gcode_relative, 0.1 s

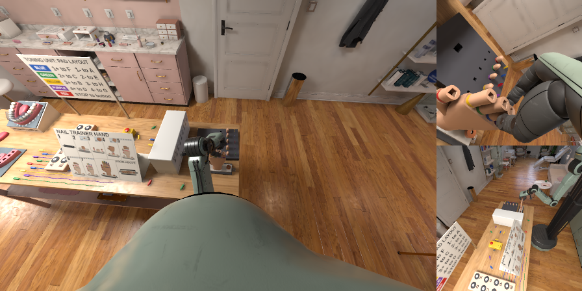R 535 -58 1043, -6 -35 -94, 96 -27 4, 3, tips 21 41 148, 22 71 150, 8 54 76, -13 52 67. Base. Head -6 55. Camera 101 -8 1722, 57 -6 -82, -10 -99 0

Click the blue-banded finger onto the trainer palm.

G91 G1 X0.0 Y0.0 Z-3.6 A0.0 B0.1 C-0.7 S0.0
